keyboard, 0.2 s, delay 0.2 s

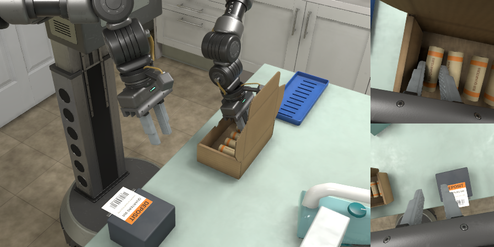R -52 588 700, 29 94 -19, -55 0 -84, 30. L 188 833 1016, 36 93 -7, -54 14 -83, 24. Base. Camera 863, 0 62 78, 100 0 0

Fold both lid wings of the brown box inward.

R> d1 L> a1 r1 z15
